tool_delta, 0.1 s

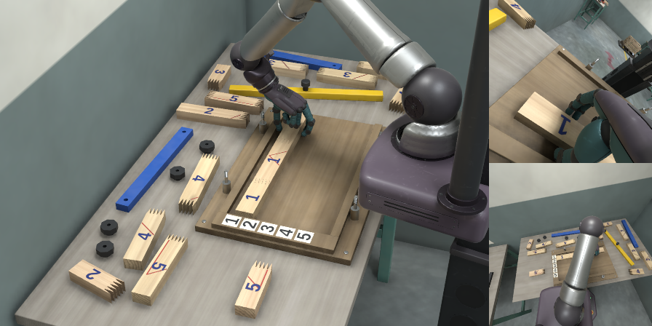R 102 1114 1689, 3 100 0, 94 -3 -33, 54, tips 15 12 125, 24 81 126, 7 80 126, -10 40 62, -22 40 56. Base. Camera 1148, -1 59 81, 100 2 0

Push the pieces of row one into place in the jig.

R500500494520499501499t500500500i500500500m500500500r500500501l501499503 B500500500
